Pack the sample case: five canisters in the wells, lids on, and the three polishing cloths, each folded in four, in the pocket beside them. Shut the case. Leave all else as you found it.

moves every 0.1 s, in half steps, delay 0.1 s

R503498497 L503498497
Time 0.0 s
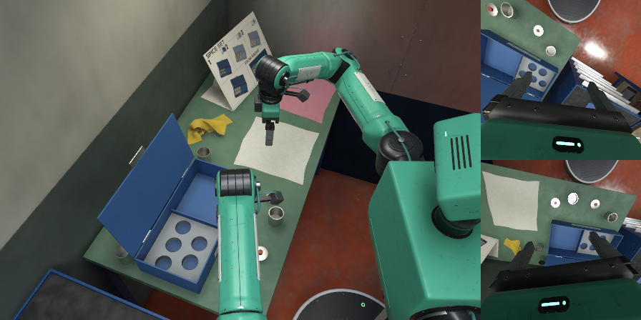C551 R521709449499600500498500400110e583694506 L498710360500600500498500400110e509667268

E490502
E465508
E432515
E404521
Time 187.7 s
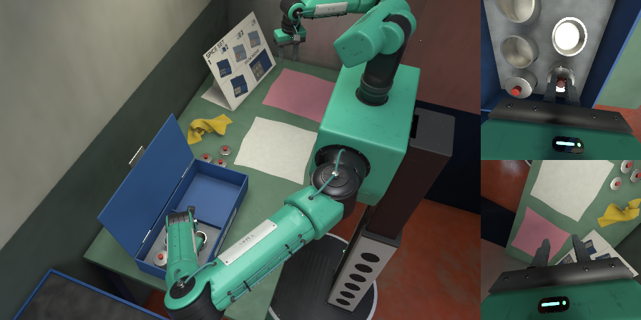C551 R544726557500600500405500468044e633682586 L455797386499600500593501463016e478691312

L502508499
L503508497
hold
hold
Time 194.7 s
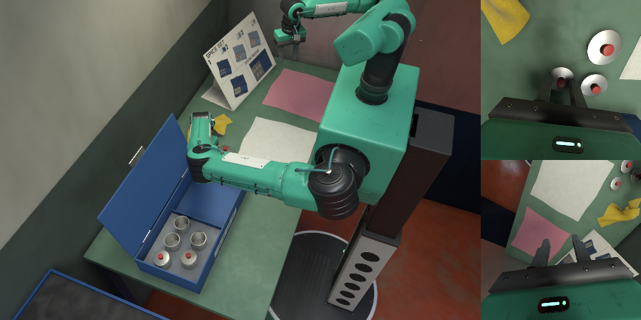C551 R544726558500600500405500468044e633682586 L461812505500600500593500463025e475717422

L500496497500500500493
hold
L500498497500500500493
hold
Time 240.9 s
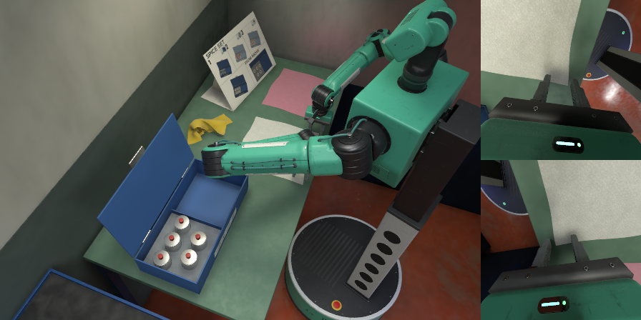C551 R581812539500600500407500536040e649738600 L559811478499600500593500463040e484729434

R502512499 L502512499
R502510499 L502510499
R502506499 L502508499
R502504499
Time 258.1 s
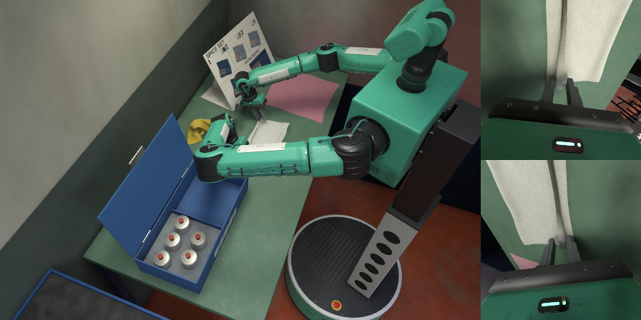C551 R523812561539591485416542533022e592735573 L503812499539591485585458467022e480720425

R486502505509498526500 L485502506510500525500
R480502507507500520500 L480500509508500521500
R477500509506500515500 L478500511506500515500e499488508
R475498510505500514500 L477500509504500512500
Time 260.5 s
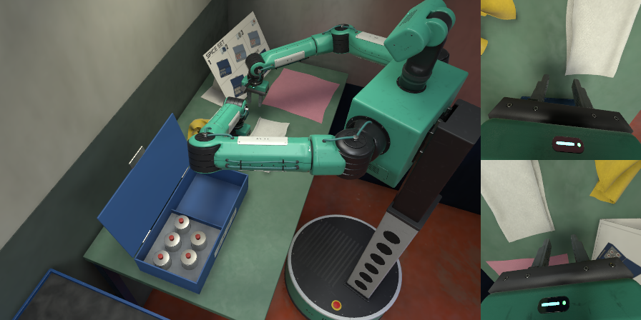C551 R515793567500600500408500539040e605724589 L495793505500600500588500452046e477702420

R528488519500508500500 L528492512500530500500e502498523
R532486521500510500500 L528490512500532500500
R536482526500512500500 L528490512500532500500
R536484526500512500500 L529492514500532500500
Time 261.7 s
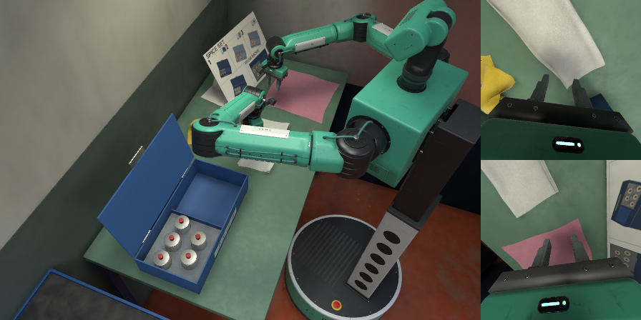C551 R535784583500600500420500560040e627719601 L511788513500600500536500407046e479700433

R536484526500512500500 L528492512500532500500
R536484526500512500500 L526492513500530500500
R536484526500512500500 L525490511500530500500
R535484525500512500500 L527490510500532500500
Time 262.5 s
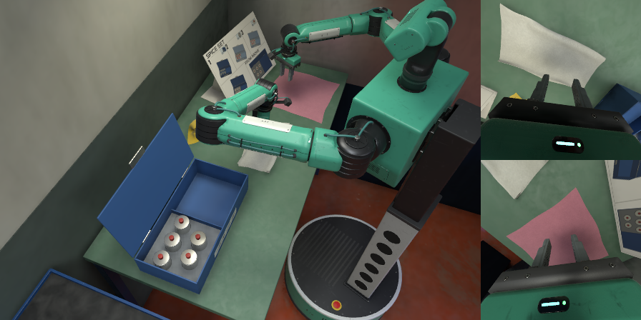C551 R550778596500600500433500575040e643716606 L523785520500600500486500401046e481698443

R519490513500506500500 L523492508500528500500
R514492510502504499500 L519492506500522500500
R511494505502504499500 L513494505502516499500
R507496503 L508496501502510499500
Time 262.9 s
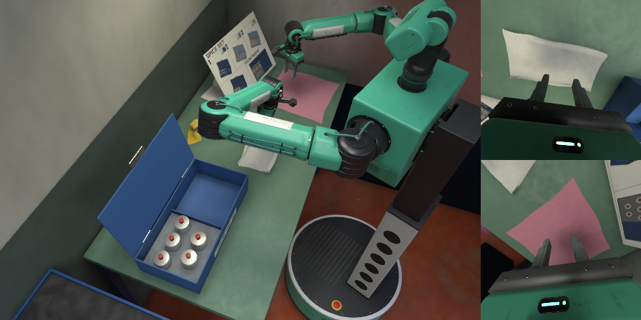C551 R554776599500600500436500577040e647715607 L527784522500600500468500405046e482697447

L504498499
hold
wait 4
R501498494 L499498496
hold
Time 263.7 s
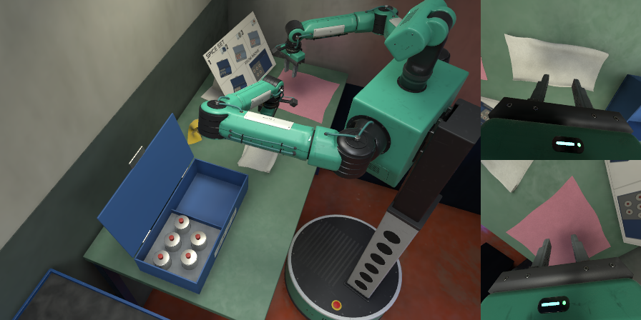C551 R555776599500600500437500578040e648714607 L528783523500600500464500407046e483697448

R499498496 L499498496
hold
hold
L500512500
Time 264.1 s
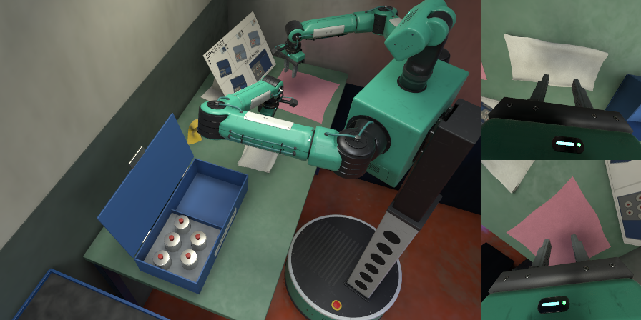C551 R554776599500600500437500578040e648714607 L528783522500600500464500407046e482697447

L500528503
L498546504
L495560506e508534519
L495566506e509534520
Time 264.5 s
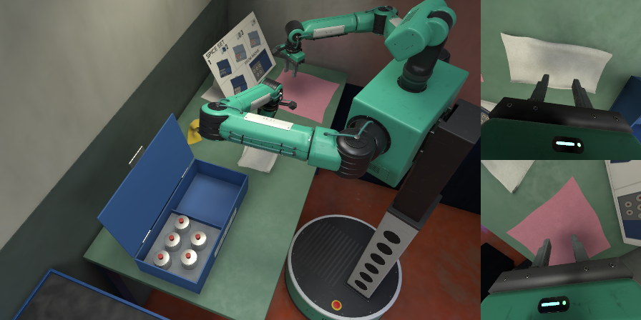C551 R554776599500600500437500578040e648714607 L527789523500600500464500407046e483701449

L496564508501498502500
L496562508
L496562508
L498550504
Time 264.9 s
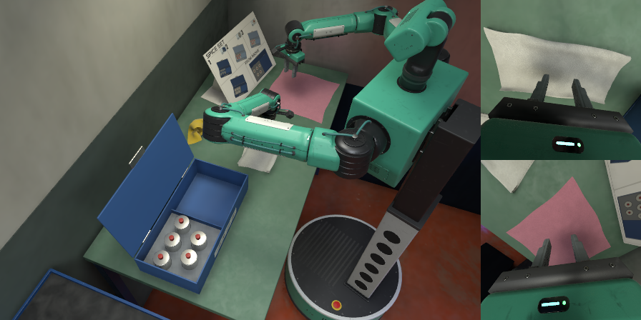C551 R554776599500600500437500578040e648715607 L526802525500600500465500406046e485709453

L498536501
L500522500
L499514498
L500510497
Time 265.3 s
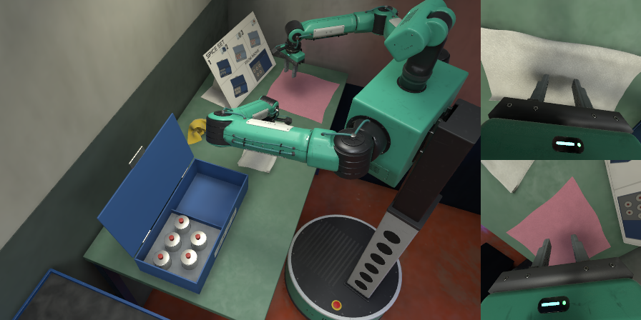C551 R554776599500600500437500578040e648715607 L525812527500600500465500406046e487714454

L502508499
L502506499
L500504497
L500506497
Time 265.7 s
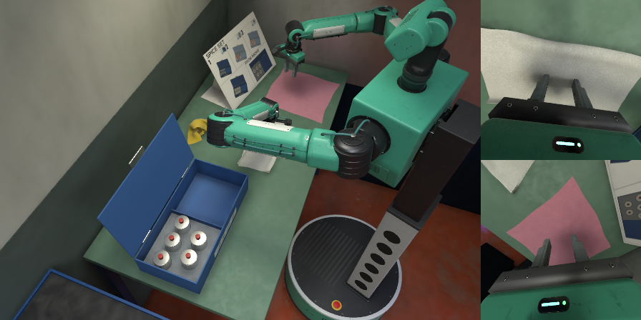C551 R555776599500600500437500578040e648715607 L525815527500600500465500406046e487716455

hold
hold
L500506497500500500494
hold
hold
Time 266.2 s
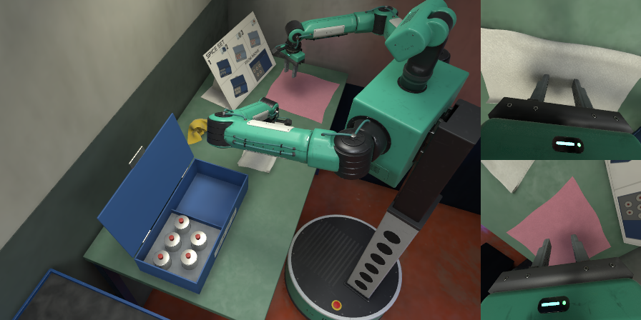C551 R555776599500600500437500578040e648715607 L525815527500600501465500406043e487716454

hold
L500506497500500500496
hold
hold
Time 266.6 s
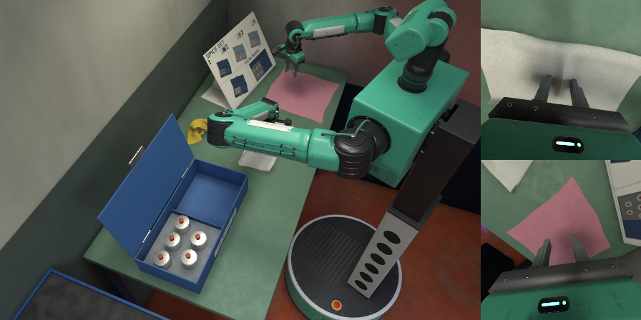C551 R555776599500600500437500578040e648715607 L525815527500600501465500406037e487716454

hold
L500506497500498500494
hold
hold
hold
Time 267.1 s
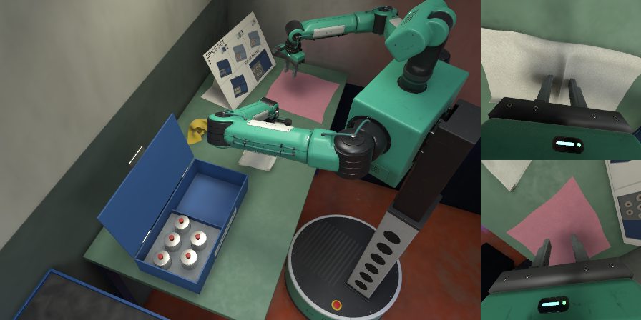C551 R555776599500600500437500578040e648715607 L525815527500600501466500406032e487716455

L499506496500500500496
hold
hold
hold
L500506497500500500494
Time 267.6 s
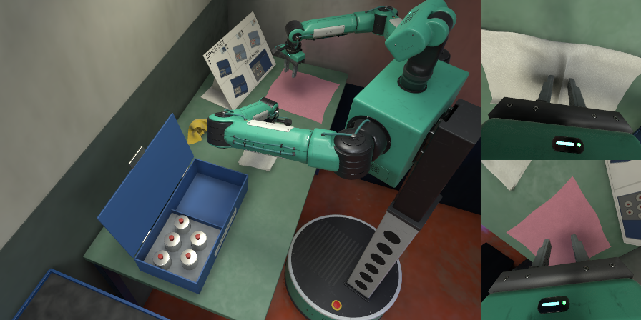C551 R555776599500600500437500578040e648715607 L525815527500600501466500406028e487716454

hold
hold
hold
L499506496500500500495
hold
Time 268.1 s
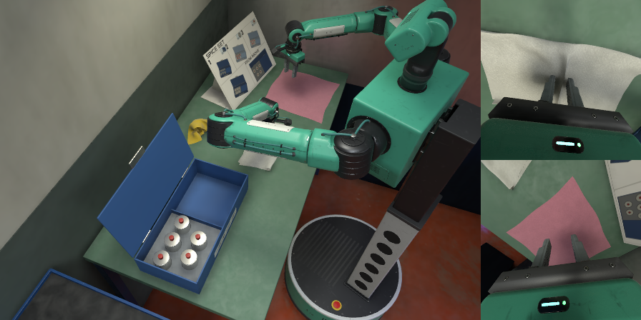C551 R555776599500600500437500578040e648715607 L525815527500600501466500406023e487716454

hold
hold
L500506497500500500495
hold
hold
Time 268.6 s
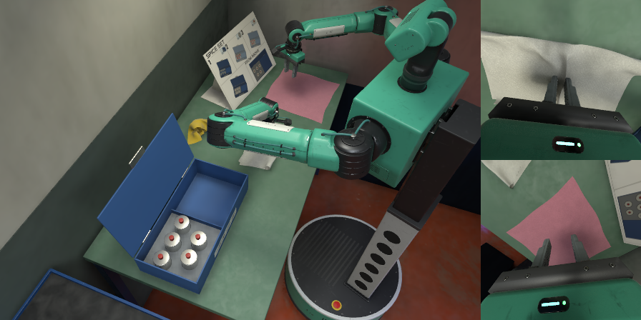C551 R555776599500600500437500578040e648715607 L525815527500600501466500406014e487716454

hold
L502506496500500500494
hold
L501506494500500500497
hold
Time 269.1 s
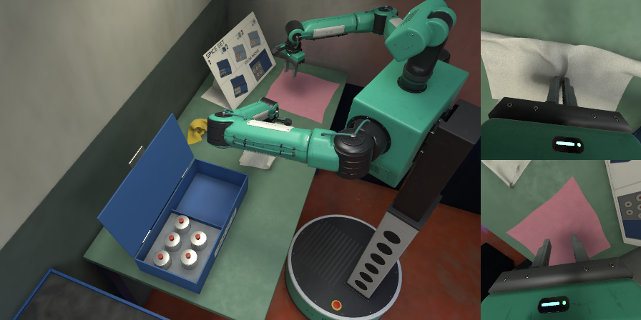C551 R554776599500600500437500578040e648715607 L525815527500600501466501406008e487716454

L500506497500500500497
hold
hold
hold
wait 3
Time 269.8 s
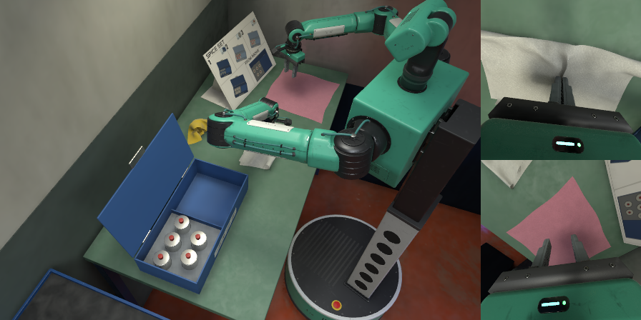C551 R555776599500600500437500578040e648715607 L525815527500600501466501406002e487716454

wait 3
L501506494500500500514
L501506494500500500511
L500506497
hold
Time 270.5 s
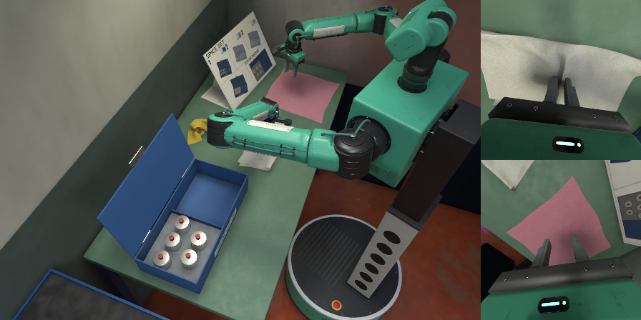C551 R555776599500600500437500578040e648715607 L525815527500600501466501406013e487716454

L500506497500500500505
hold
hold
hold
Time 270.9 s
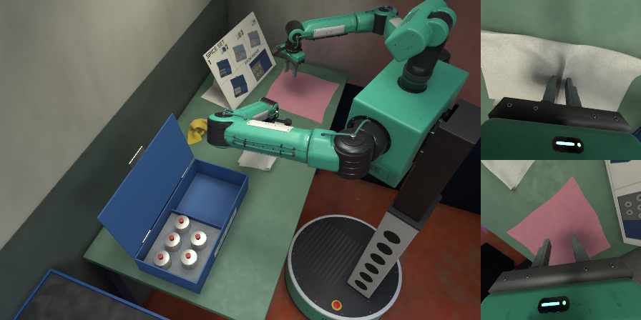C551 R555776599500600500437500578040e648715607 L525815527500600501466500406018e487716454

L499506496500500500505
hold
hold
hold
L500506497500500500506
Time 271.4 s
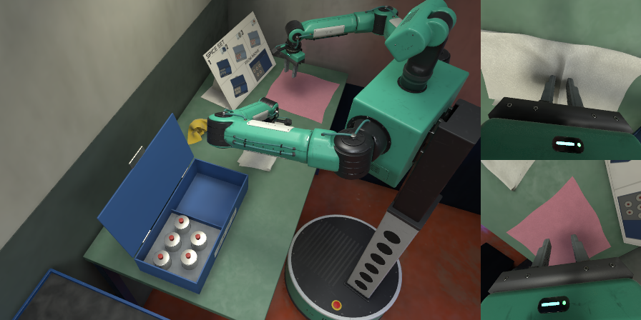C551 R555776599500600500437500578040e648715607 L525815527500600501466501406022e487716454

hold
hold
hold
L501506494500500500505
hold
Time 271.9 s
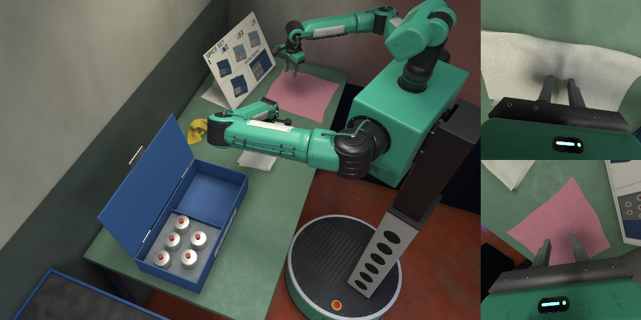C551 R555776599500600500437500578040e648715607 L525815527500600501466501406032e487716454

hold
hold
L500506497500500500506
hold
hold
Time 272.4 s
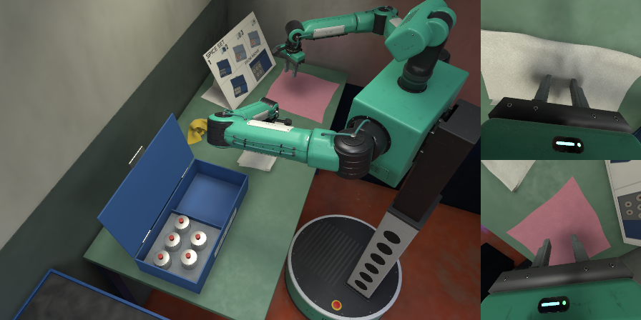C551 R555776599500600500437500578040e648715607 L525815527500600501466501406037e487716454

hold
L501506494500502500506
hold
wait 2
L499506496499500498506
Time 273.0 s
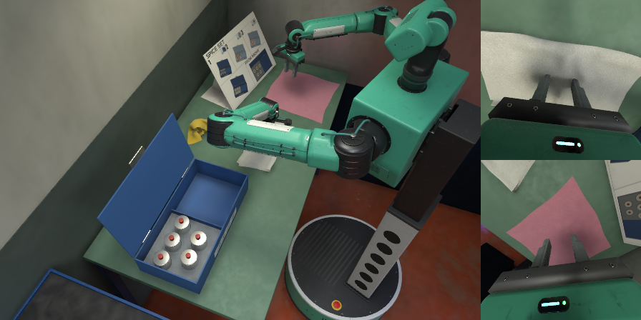C551 R555776599500600500437500578040e648715607 L525815527500600501465501406042e487716454

hold
hold
hold
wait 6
R501498494500498500500 L499500496
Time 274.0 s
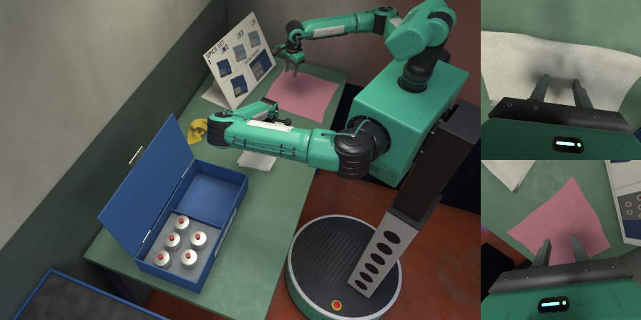C551 R555776599500600500437500578040e648715607 L525815527500600500465500406047e487716454

R501498492500496500500 L499494496500498500494
R504500488500492500500 L500482497
R506500484500488500500 L500470497501498502500
R507502478500484500500 L500468493498492501500
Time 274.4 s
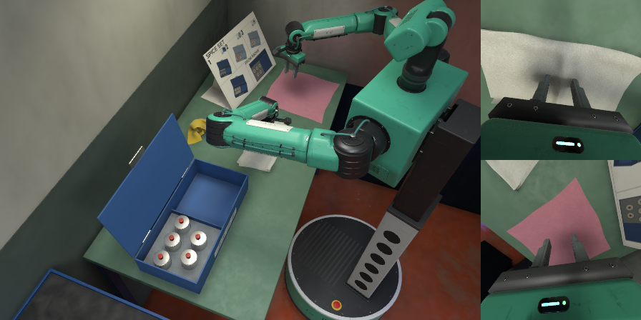C551 R555776597500600500434500575040e648715607 L525812527500600500466501406041e487715454

R509502474500482500500e497498500 L496470491498484501500
R508504473500480500500e500498500 L493476490500474500500
R506502471500478500503e497500500 L492482489500468500500
R506504471500478500500e497502500 L492486489500466500500
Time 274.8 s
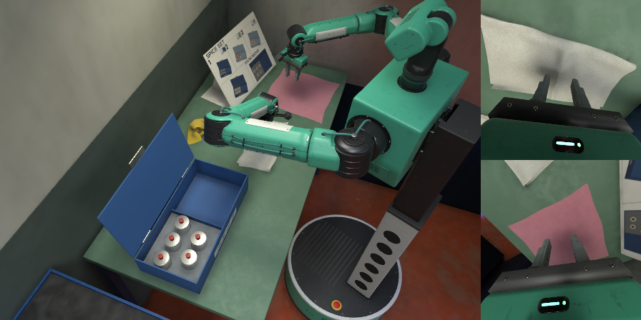C551 R556777593500600500425500566040e649714607 L524807526500600500477500403041e485711452

R506504471500478500500 L492486489500466500500
R506504471500476500500 L491486487500464500500
R504504468500474500500 L491488487500464500500
R501504467500474500500 L491488487500464500500
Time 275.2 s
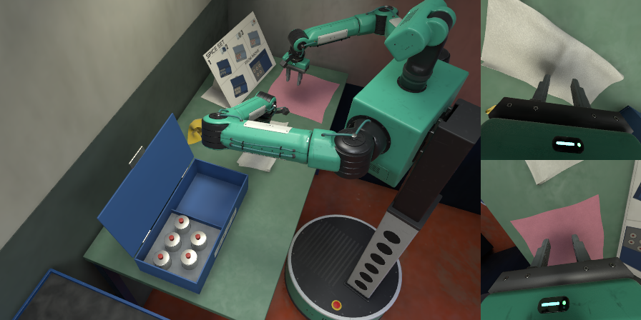C551 R558779586500600500413500550043e649715607 L522804523500600500507500400041e484711448

R500504468500472500500 L492488486500464500500
R498504470498472501500 L492486486501464502500
R498504470498472501500 L491486487501464502500e494492485
R500506468500470500500 L491488487500464500500e494492485
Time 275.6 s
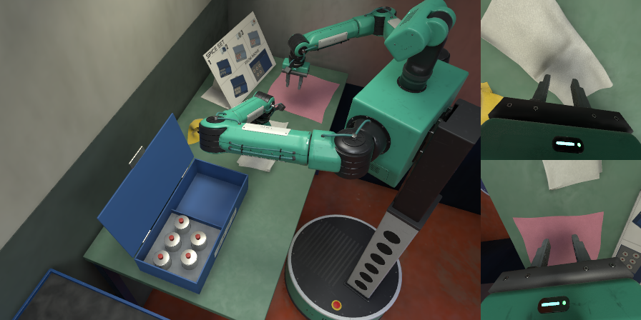C551 R557780580500600500405500531043e647715607 L520801521500600500534500406041e482710444

R498506467500470500500 L491488487500464500500e495494486
R498504467500472500500 L491486487500464500500
R498504467500472500500 L491486487500464500500
R500504468500470500500 L492488489500464500500
